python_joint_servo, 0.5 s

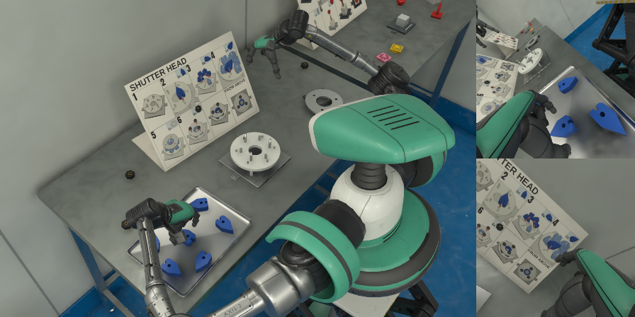R joints 82 57 -46 99 -116 89 -149, 579 -292 221, -1 0 -100, 100 0 -1, 96, tips 15 -12 123, 23 106 124, 6 106 125, -10 40 66, -21 39 60. L joints 74 78 -70 113 116 -68 -61, 416 240 53, 1 0 -100, -4 100 0, 39, tips 15 -10 125, 15 -84 125, 6 -44 74, -10 -40 66, -21 -39 60. Torso joints 222. Base. Camera -148 669 1152, 43 -50 -75, -75 -66 0
right.servo_j([1.423, 0.994, -0.806, 1.724, -2.033, 1.558, -2.598])
right.gripper.move(0.096)
right.move_thumb(0.015, -0.012, 0.123)
right.move_index(0.023, 0.106, 0.124)
right.move_middle(0.006, 0.106, 0.125)
right.move_ring(-0.010, 0.040, 0.066)
right.move_little(-0.021, 0.039, 0.060)
left.servo_j([1.299, 1.368, -1.223, 1.968, 2.017, -1.183, -1.069])
left.gripper.move(0.039)
left.move_thumb(0.015, -0.010, 0.125)
left.move_index(0.015, -0.084, 0.125)
left.move_middle(0.006, -0.044, 0.074)
left.move_ring(-0.010, -0.040, 0.066)
left.move_little(-0.021, -0.039, 0.060)
torso.move(0.222)
base.move(0.000, 0.000, 0.000)

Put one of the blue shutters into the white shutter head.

left.servo_j([1.273, 1.355, -1.238, 1.980, 1.984, -1.143, -1.046])
left.gripper.move(0.026)
left.move_thumb(0.015, -0.020, 0.125)
left.move_index(0.015, -0.074, 0.125)
left.move_middle(0.006, -0.044, 0.075)
